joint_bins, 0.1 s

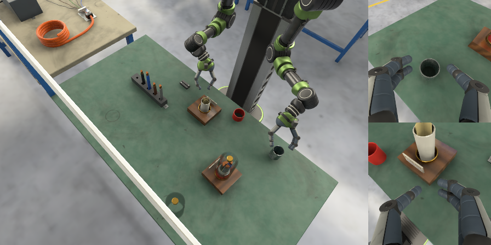R joints -11 -16 120 55 -94 49, 408 -14 64, 49 47 -73, 70 -71 1, 31, tips 0 -25 145, 12 24 147, -12 24 146. L joints 53 -18 123 53 -75 55, 414 477 92, 61 47 -64, 61 -79 0, 69, tips 0 44 146, 12 -43 146, -12 -43 146. Torso joints 661. Base. Camera 1062 469 1039, -37 -35 -86, -72 69 3

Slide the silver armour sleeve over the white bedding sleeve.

128 128 128 128 128 128 63 128 128 128 128 128 128 128 128 128 128 128 128 128 129 128 141 128 128 128 128 128 128 128 128 128 128 128 128 128
